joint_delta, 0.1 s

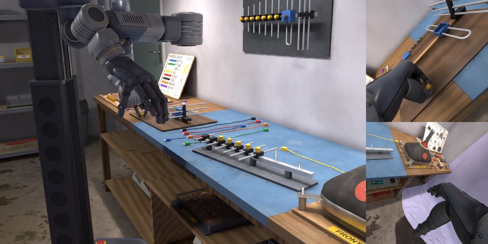R joints 5 88 87 124 -55 -104 -103, 291 -459 264, 0 0 -100, 94 -34 0, 96, tips 15 -12 123, 21 106 124, 4 106 125, -13 107 122, -28 104 102. L joints 95 22 22 76 32 -99 -92, 71 594 24, 4 2 -100, -95 -31 -5, 3, tips 15 -32 124, 16 -57 125, 6 -43 72, -10 -40 64, -21 -39 58. Torso joints 582. Base. Camera 464 -1270 452, -9 97 -24, 100 9 -4

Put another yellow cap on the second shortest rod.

L500503500509500490507497t501488497i502510496m500500497r500500497l501499497 B500500500
